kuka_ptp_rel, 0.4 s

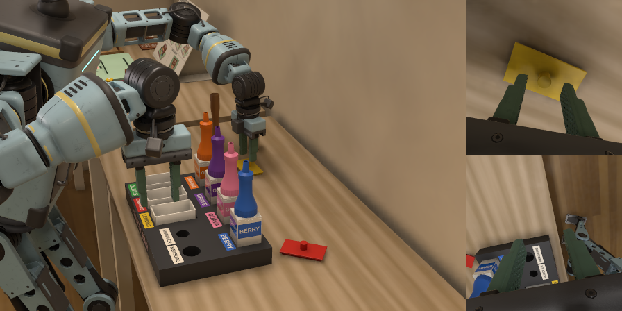R joints 103 85 -65 119 -80 108 106, 349 -433 292, 0 0 -100, -94 -35 0, 45. L joints 107 42 -114 94 88 -67 -95, 500 252 51, 0 1 -100, 54 -84 -1, 40. Torso joints 474. Base. Camera 509 -1392 829, -3 90 -43, 100 3 -1

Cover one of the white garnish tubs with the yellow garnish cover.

L: PTP_REL {A1 -2.82, A2 -0.85, A3 -0.16, A4 -1.83, A5 -1.66, A6 2.43, A7 -0.10}
